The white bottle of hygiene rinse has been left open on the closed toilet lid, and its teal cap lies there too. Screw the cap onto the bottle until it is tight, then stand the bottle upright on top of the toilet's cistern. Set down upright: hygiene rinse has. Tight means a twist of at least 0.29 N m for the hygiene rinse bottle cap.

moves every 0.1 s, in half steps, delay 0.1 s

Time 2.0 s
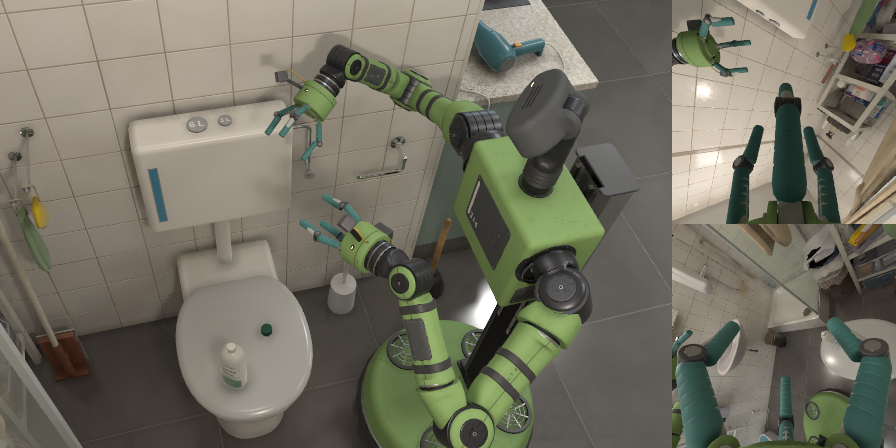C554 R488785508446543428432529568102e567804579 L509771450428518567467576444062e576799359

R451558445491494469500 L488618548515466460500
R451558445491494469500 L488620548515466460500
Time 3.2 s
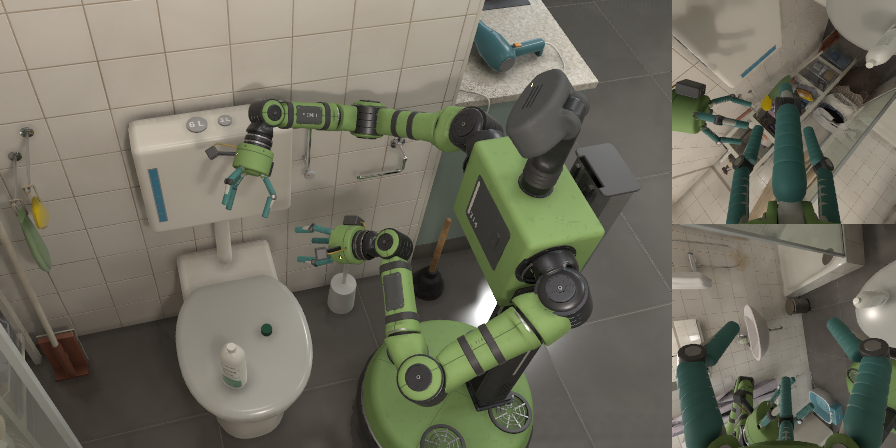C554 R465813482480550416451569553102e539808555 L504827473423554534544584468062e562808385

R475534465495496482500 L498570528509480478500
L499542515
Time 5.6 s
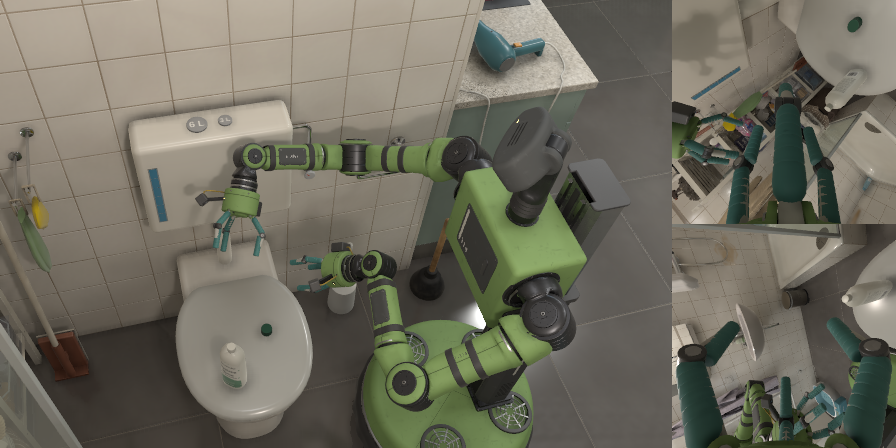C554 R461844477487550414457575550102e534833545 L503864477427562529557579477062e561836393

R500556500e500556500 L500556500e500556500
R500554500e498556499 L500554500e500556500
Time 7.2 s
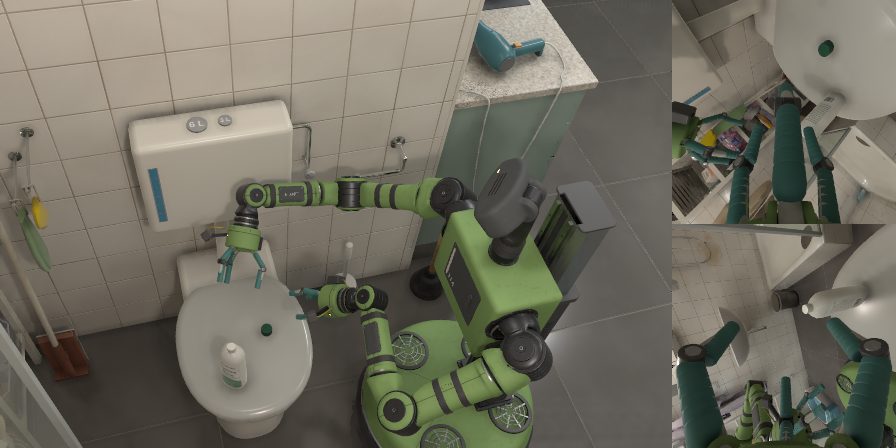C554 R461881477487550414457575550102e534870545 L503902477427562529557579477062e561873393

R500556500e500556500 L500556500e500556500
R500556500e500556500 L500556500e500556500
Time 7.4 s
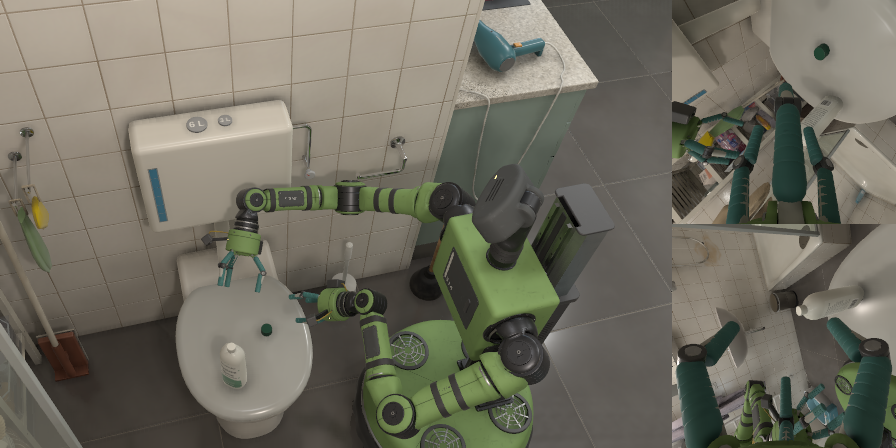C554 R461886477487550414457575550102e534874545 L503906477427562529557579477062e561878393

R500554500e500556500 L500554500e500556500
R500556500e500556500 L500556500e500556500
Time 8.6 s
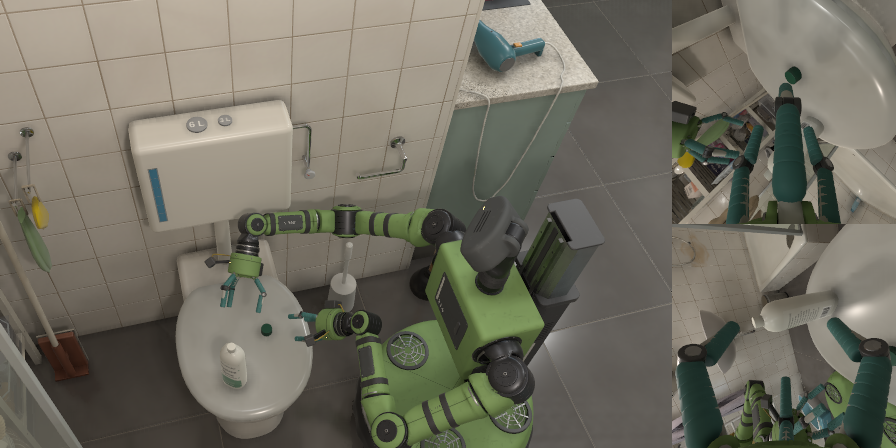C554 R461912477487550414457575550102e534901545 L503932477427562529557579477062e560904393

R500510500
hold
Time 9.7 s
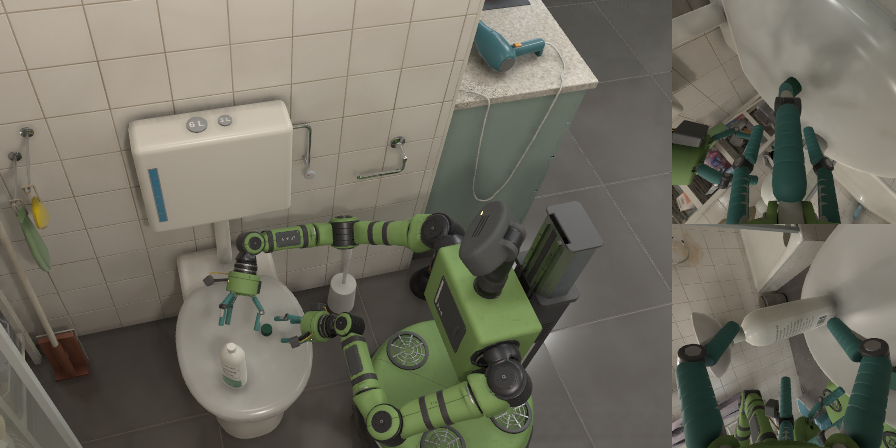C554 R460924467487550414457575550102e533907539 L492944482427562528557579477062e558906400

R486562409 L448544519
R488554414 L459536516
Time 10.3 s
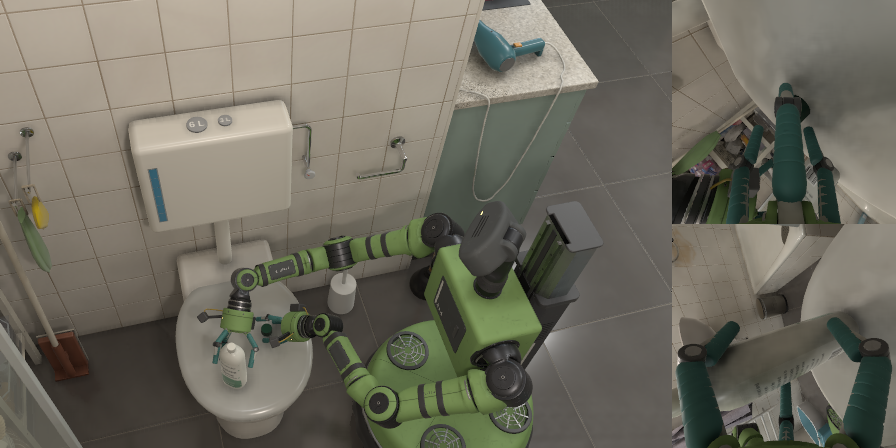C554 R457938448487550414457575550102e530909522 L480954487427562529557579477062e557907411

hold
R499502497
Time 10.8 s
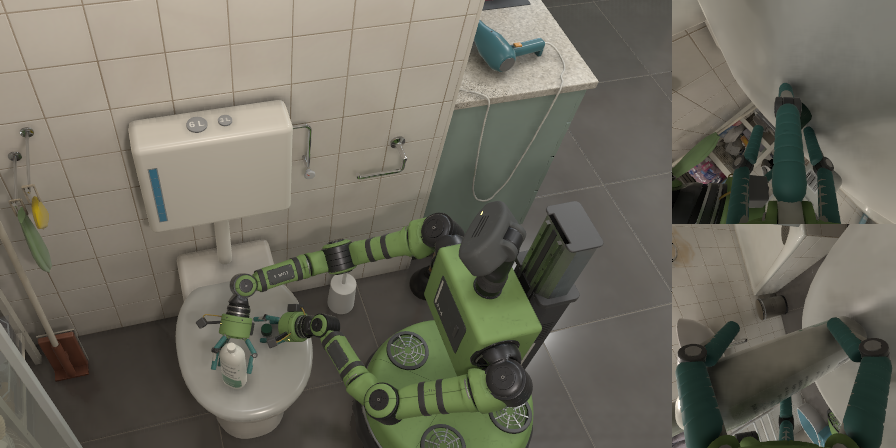C554 R457939446487550414457575550102e529909520 L479955487427562529557579477062e557907413

R502500492500500500465 L500500500500500500466
R501500489
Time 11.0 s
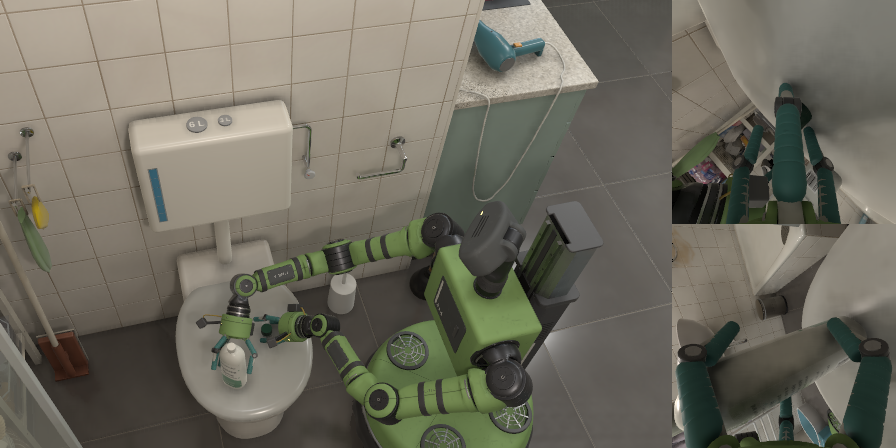C554 R457939446487550414457575550102e529909520 L479955487427562529557579477062e557907413

R501500494
hold
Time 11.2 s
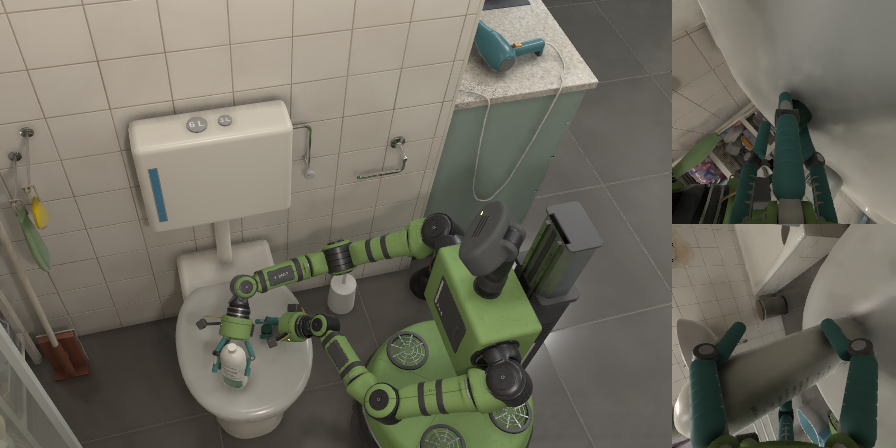C554 R457939445487550414457575550089e529909520 L479955487427562529557579477037e557908413

hold
hold
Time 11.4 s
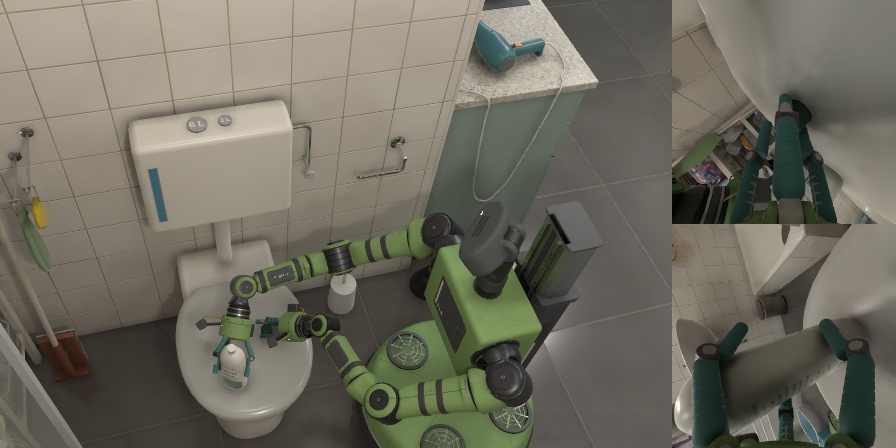C554 R457939444487550414457575550088e529909519 L479955487427562529557579477036e557907413

hold
hold
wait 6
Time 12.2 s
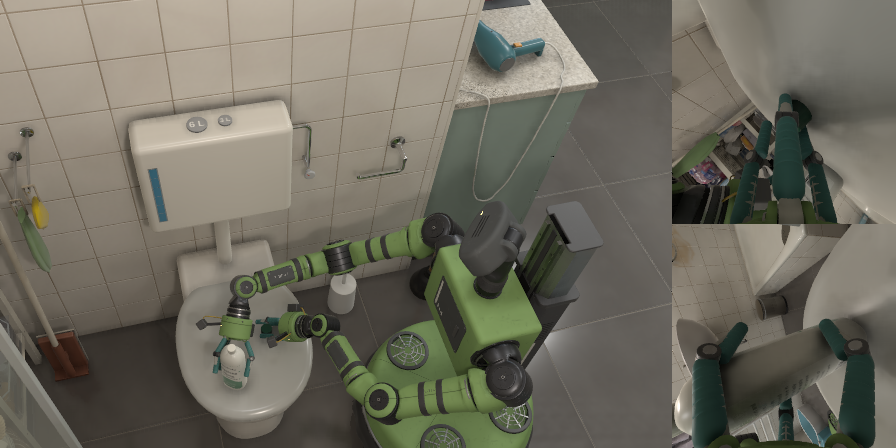C554 R457939444487550414457575550088e529909519 L479955487427562529557579477036e557907413

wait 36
R500500500 L500498500
R500492500 L500488500
R500482500 L500472500
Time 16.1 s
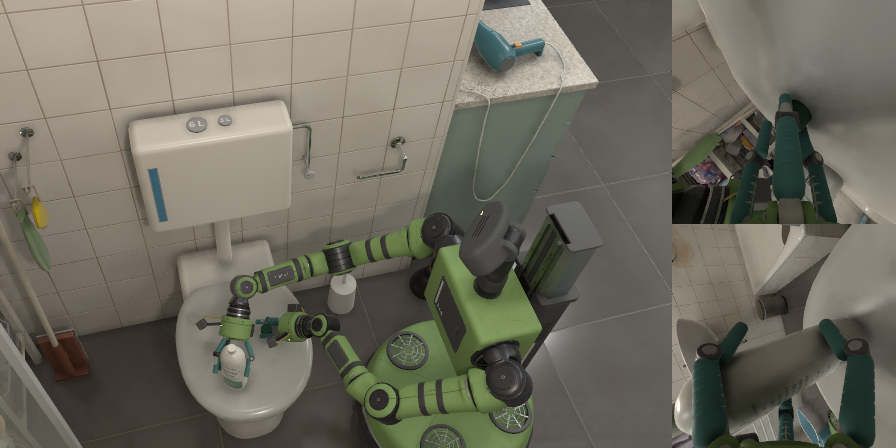C554 R457939444487550414457575550088e529909519 L479955487427562529557579477036e557907413

R500468500499502497500 L504452495e487474480
R500456500 L512434493500502500500
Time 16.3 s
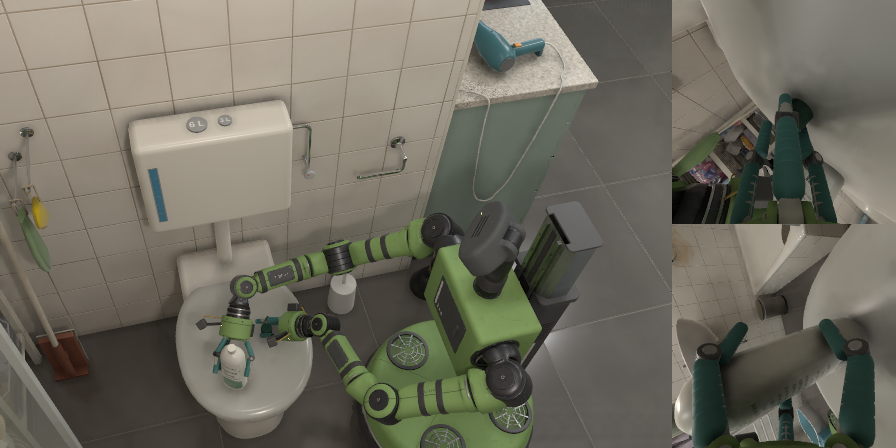C554 R457939444487550415457575551088e529909520 L479954487427562529557579477036e557907412

R502454505500506500500 L527422482500506500500
R505458509500510500500 L544416473501508498500
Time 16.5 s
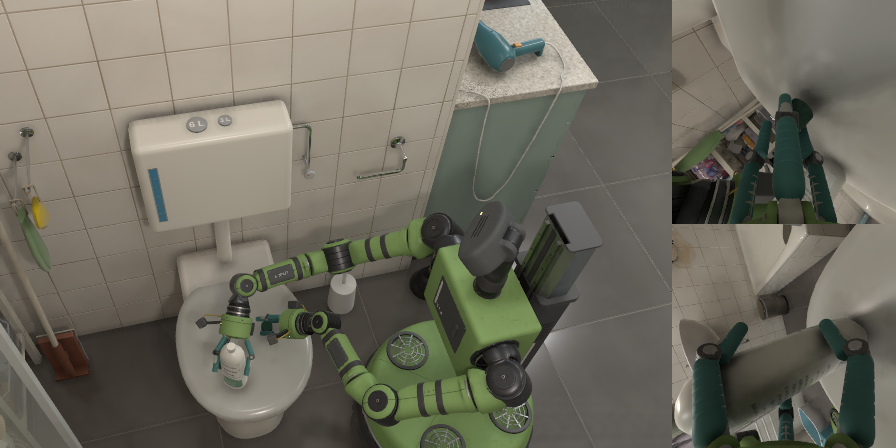C554 R457936444487550414458575551088e529908521 L479949487427561529557579477036e556905410

R505464513500514500500 L562414459500512500500
R508470515500516500500 L577410451500514500500e503464402
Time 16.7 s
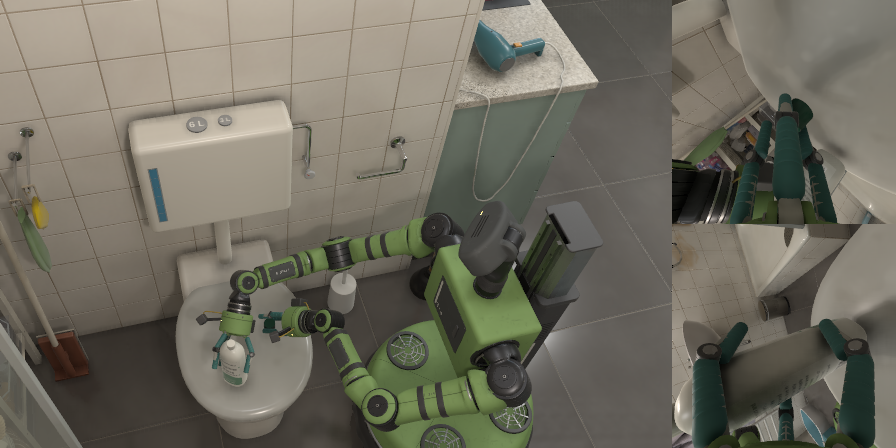C554 R457932445485550415459575552088e529908523 L482943485427562530557579476036e555902405

R509476518500518500500 L585410443500516500500e508456395
R515480519500520500500 L584408441500516500500e513452400
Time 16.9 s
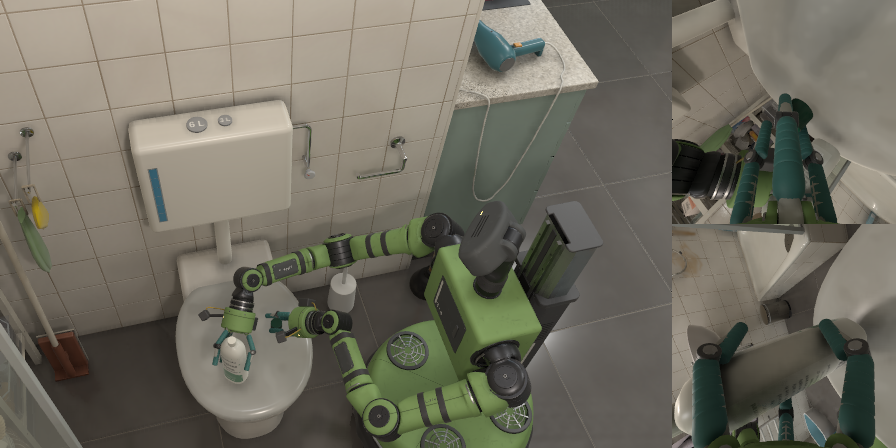C554 R457930446481550416461575553088e530909526 L488935481428562533556579474036e555900398

R530486517498522499500 L573404440498516499500
R548494516497524501500 L559400442498516499500
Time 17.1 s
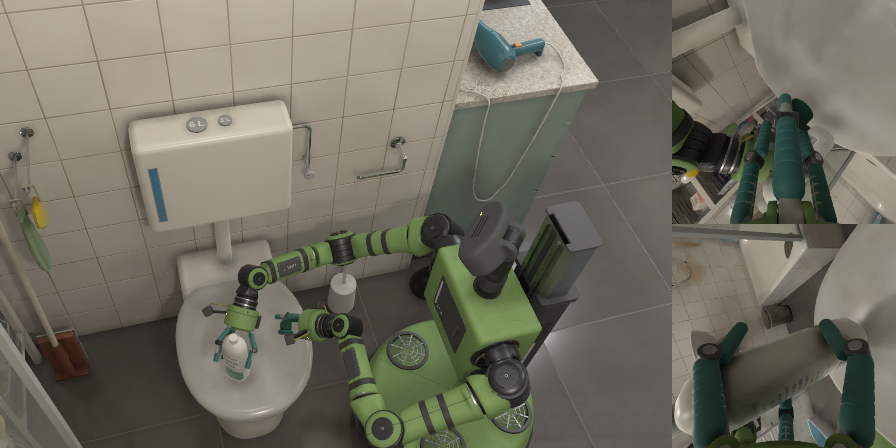C554 R458928448476551417464575556088e532911529 L495928476430561536555579472036e556896389

R574504516500528500500e556542567 L536392444498516499500
R595512515500530500500 L518386444500516500500
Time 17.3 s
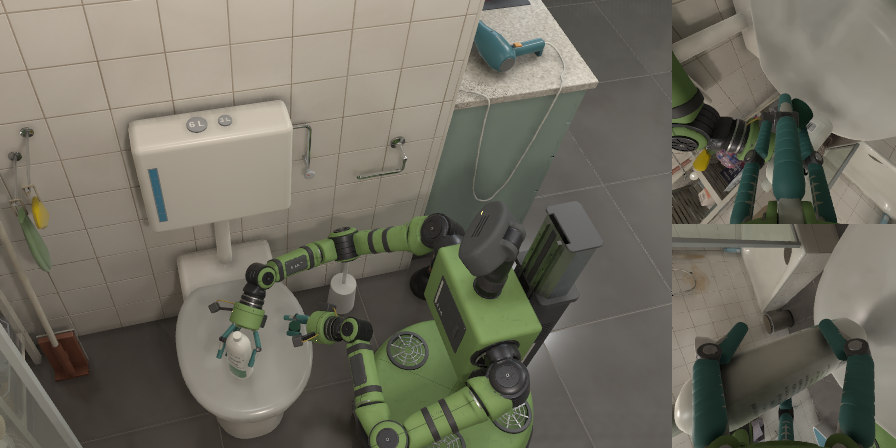C554 R461928449471550419468575558088e535913534 L500920472432562539553579469036e557892382

R607514512498530499500 L504384446500514500500e516420439
R610514511498530499500 L498388450500512500500
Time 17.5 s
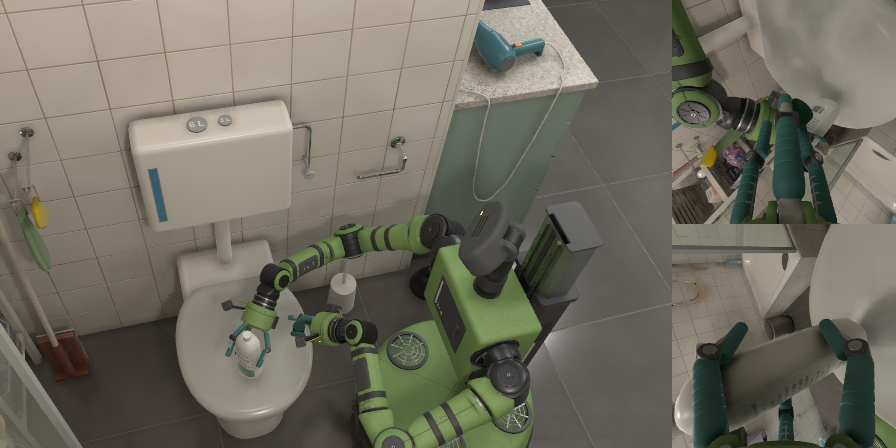C554 R468929450464551422473575561088e540917540 L502911467433562542552579467036e559887377

R598512509498526499500 L495404460500510500500
R579510507498522499500 L495422469500508500500
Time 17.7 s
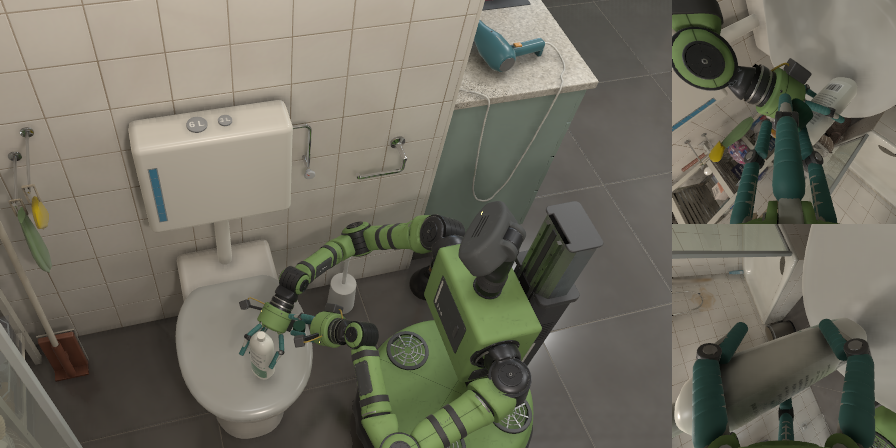C554 R477930451457550425478575563088e546921545 L502902463435562544551579465036e560880372

R549504504 L497450479
R526502501
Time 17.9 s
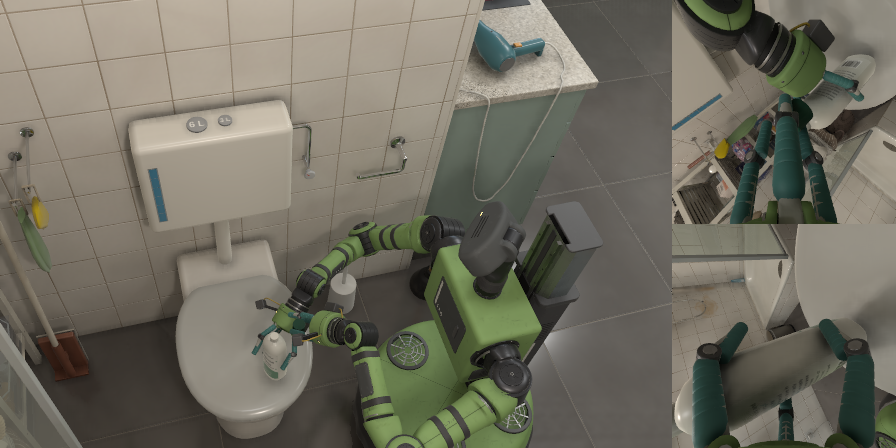C554 R484931452452550428482575564088e551924547 L502895460436562546550579463036e561876370

R509498500500502500500
hold
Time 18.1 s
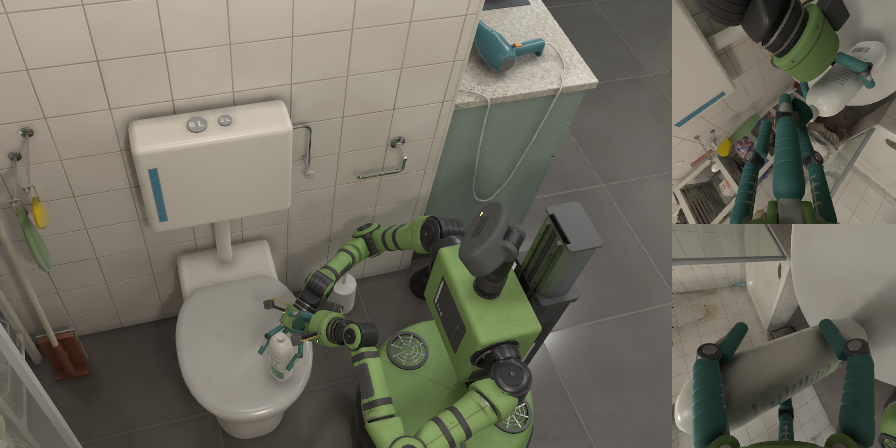C554 R487932452450550429484575564088e554926547 L501892459437562547550579463036e562874369

hold
L500500500
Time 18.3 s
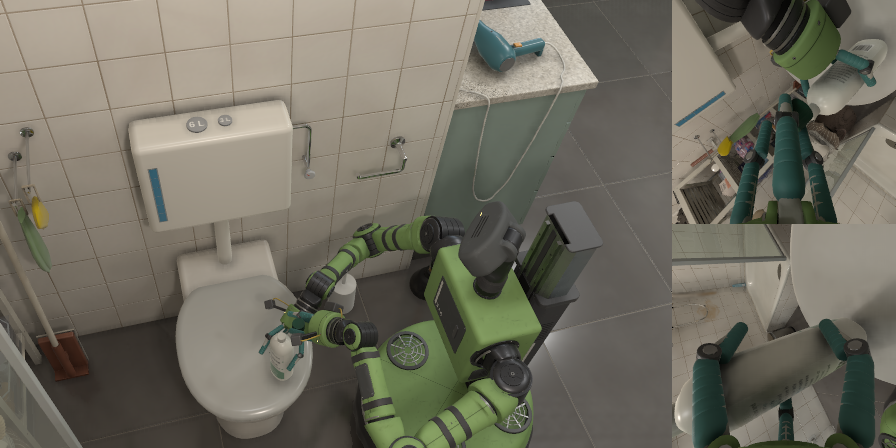C554 R487932452450550429484575564088e554926547 L501892458437562547550579463036e562874369

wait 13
L488502497
L476504490
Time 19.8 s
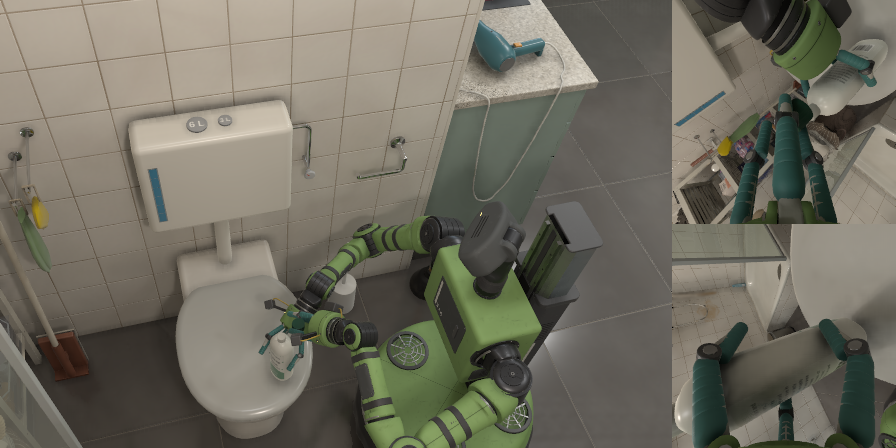C554 R487932452450550429484575564088e554926547 L501892458437562546550579463036e562874369

L459508484
L451510481
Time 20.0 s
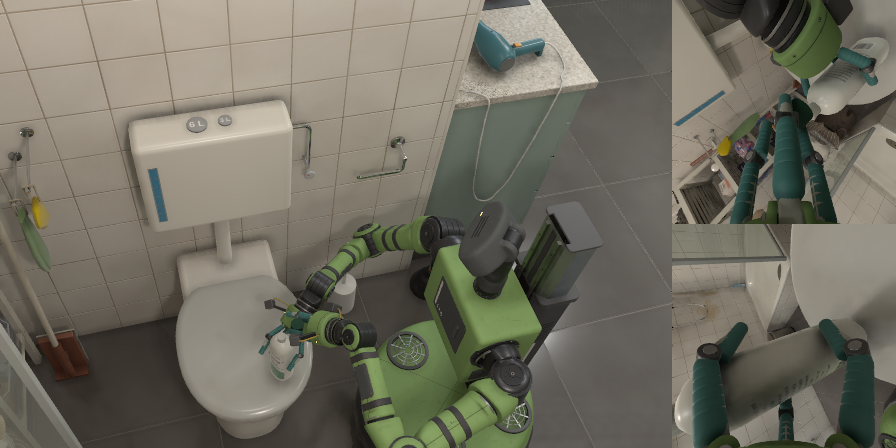C554 R487932452450550429484575564088e554926547 L500892458437562546550579463036e562874369

L453512482e499502502
L462512486
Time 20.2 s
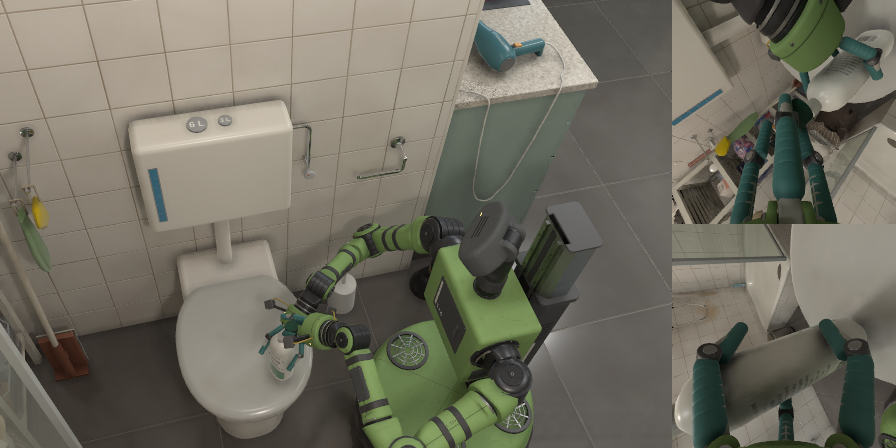C554 R487932452450550429484575564088e554926547 L496893457437562546550578463036e561875369

L478512491
L489512495
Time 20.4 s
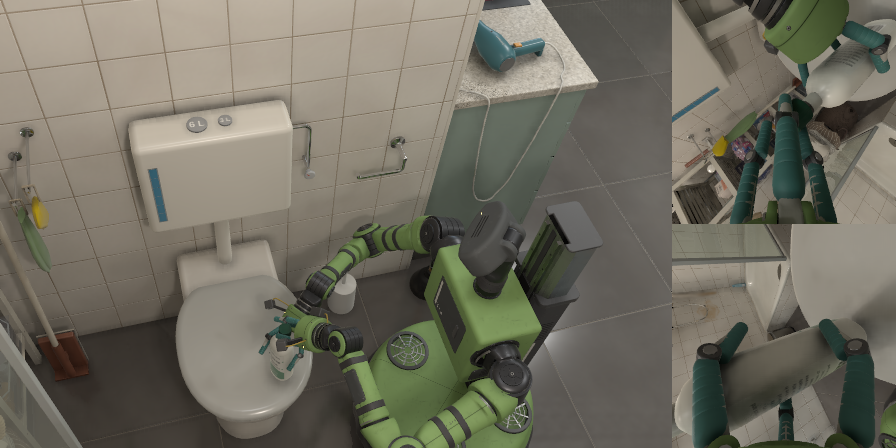C554 R487932452450550429484575564088e554926547 L492894455437562547550578463036e561875369

L496514498
L500516500
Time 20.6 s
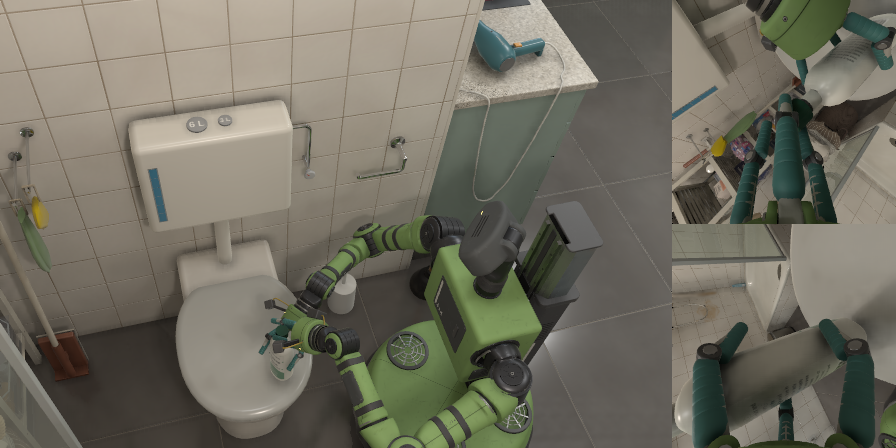C554 R487932452450550429484575564088e554926547 L491895455437562547550578463036e561876369

L502518501
L503522499
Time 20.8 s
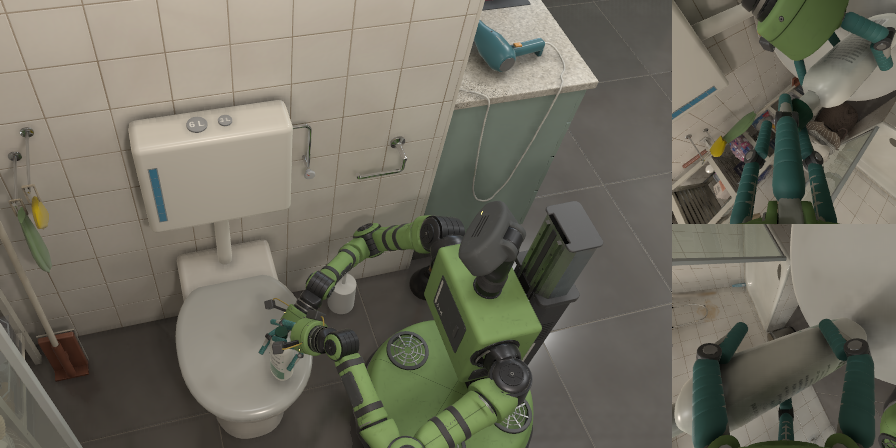C554 R487932452450550429484575564088e554926547 L491896455437562547550579463036e561876369

L503522499
L501520498
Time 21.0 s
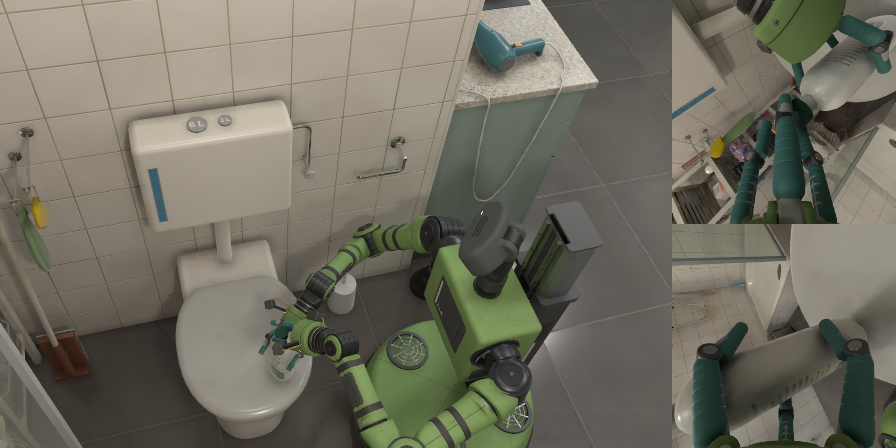C554 R487932452450550429484575564088e554926547 L491898455437562547550579463036e562877369

hold
L500506500
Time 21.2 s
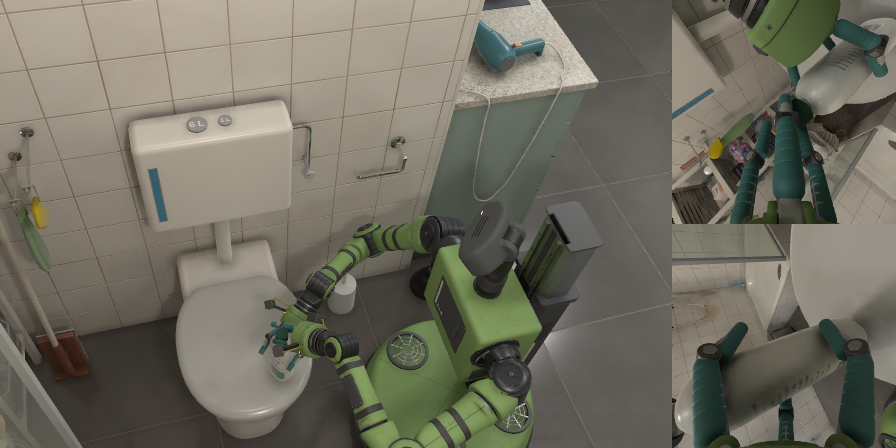C554 R487932452450550429484575564088e554926547 L491900455437562547550579463036e562879369

hold
hold
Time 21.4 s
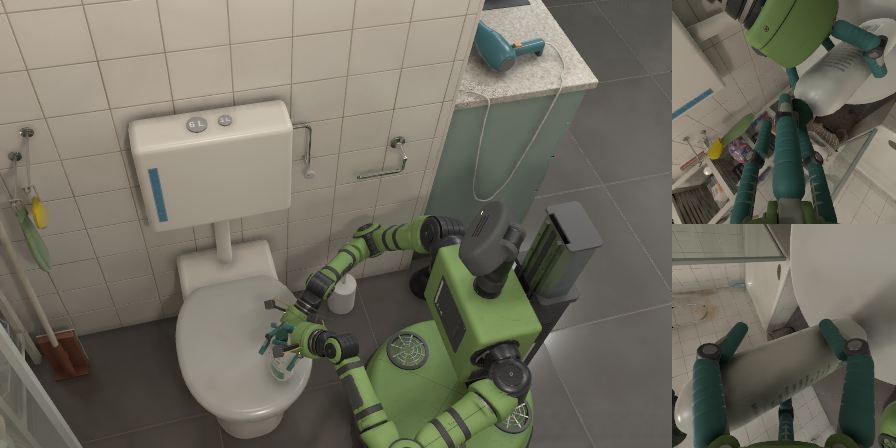C554 R487932452450550430484575565088e554926547 L491900455437562547550579463036e562879369

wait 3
L500502500500500500521
hold
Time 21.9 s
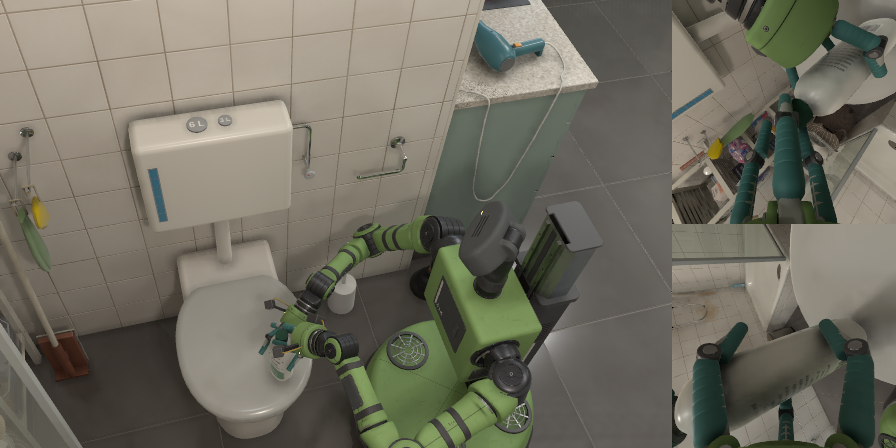C554 R487932452450550430484575564088e554926547 L491900455437562547550579463036e562879369

hold
hold
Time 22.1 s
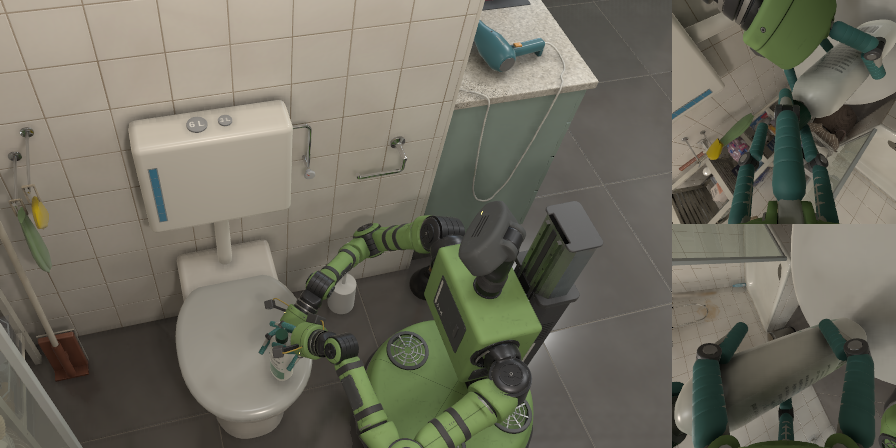C554 R487932452450550429484575564088e554926547 L491901455437562546550578463056e562879369

hold
L500488500498498490500
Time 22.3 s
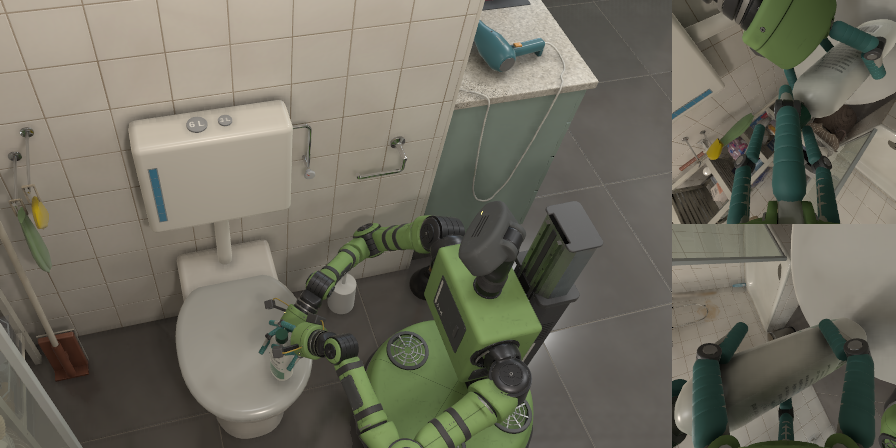C554 R487932452450550429484575564088e554926547 L491901455437562546550579463057e562879369

L500472500494492475500
L500464500492482456500
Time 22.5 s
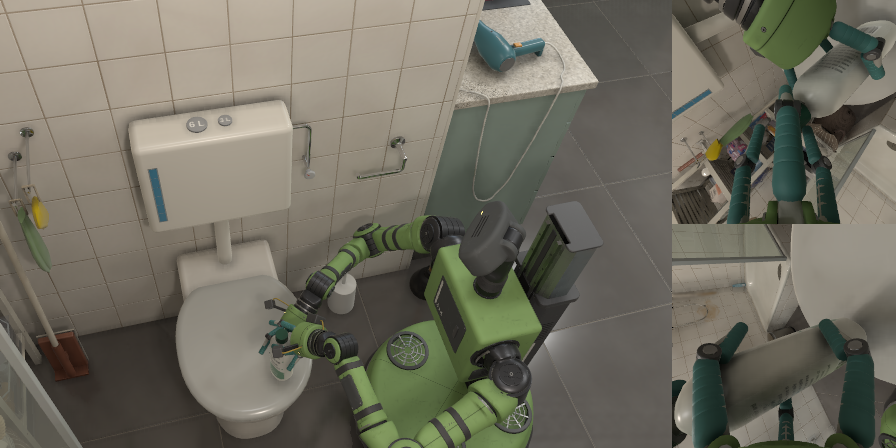C554 R487932452450550429484575564088e554926547 L491900455438564546552577463057e562879369

L502472501492468438500
L504488500492452425500
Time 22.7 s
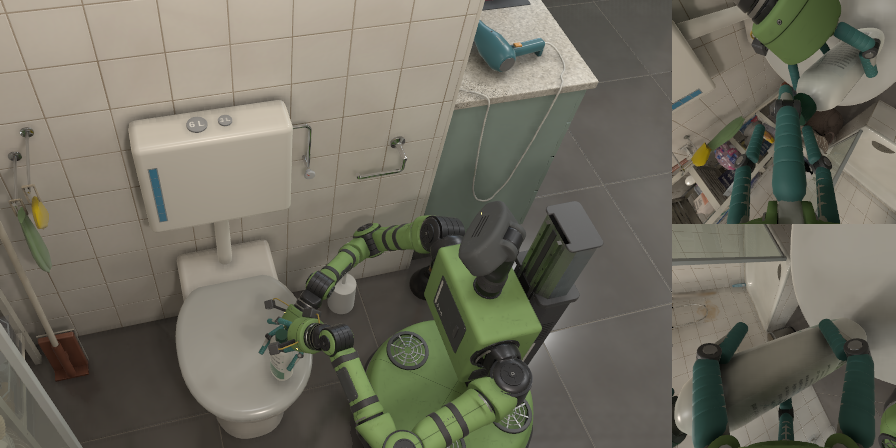C554 R487932452450550429484575564088e554926547 L491897454444572541563569464057e559874372

L505500498489438417500
L507510499485426417500
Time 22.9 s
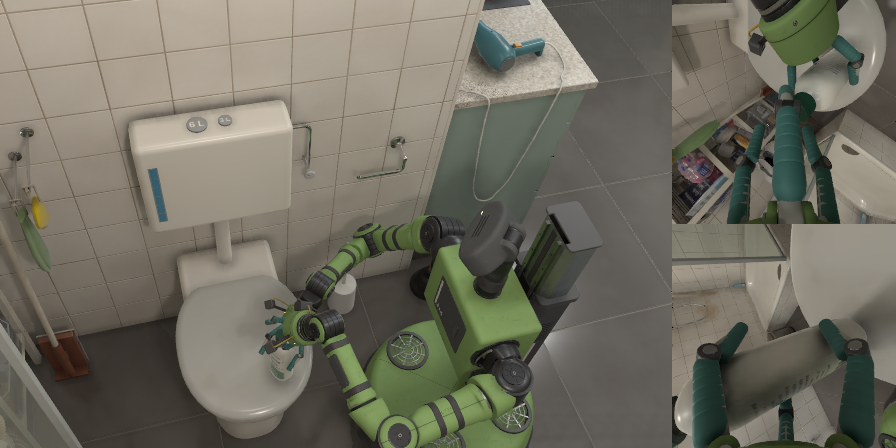C554 R487932452450550430484575564088e554926547 L491896454456583533580553473057e556869378

L507518499480420422500
L507524499479416430500
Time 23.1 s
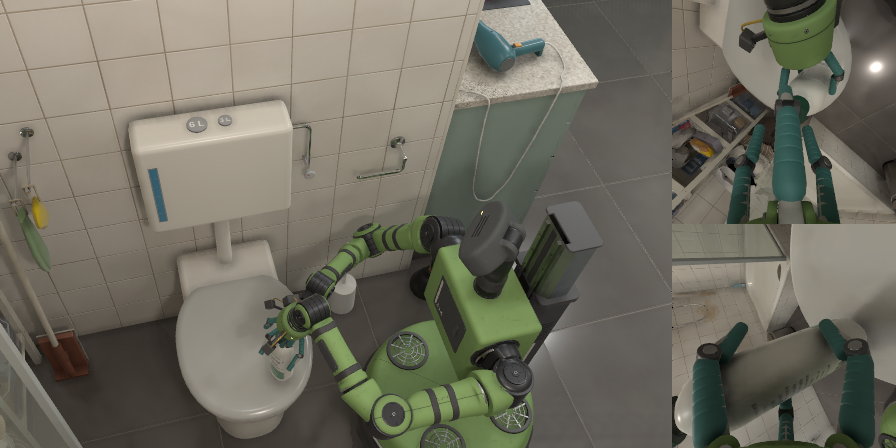C554 R487932452450550430484575564088e554926547 L491897454472593522594531489057e552864388

L504528495476416439500
L504526495479424456500
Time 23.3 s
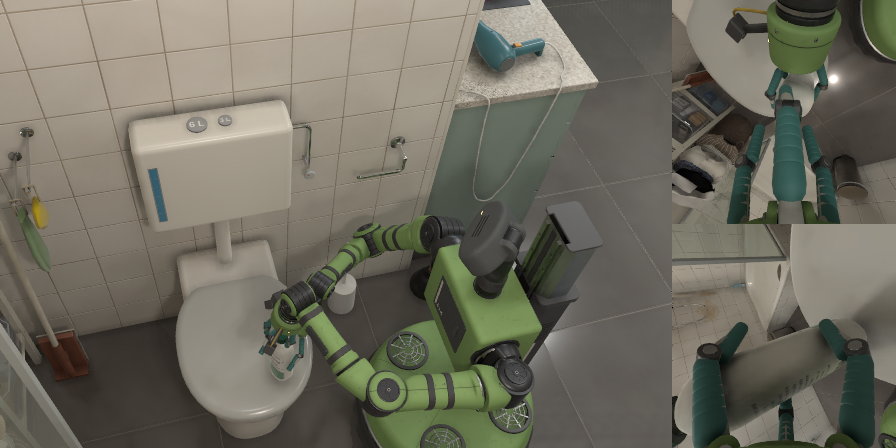C554 R487932452450550430484575564088e554926547 L492899454487599511599512510057e549860399

L504522497484434472460
L502514496491452487460
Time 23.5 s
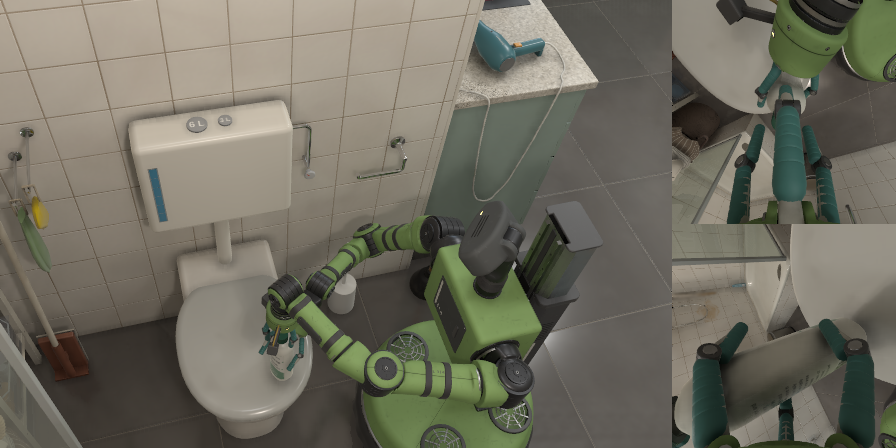C554 R487932452450550429484575564088e554926547 L492902454499600503595500530057e548859410

L502508496495470496461
hold
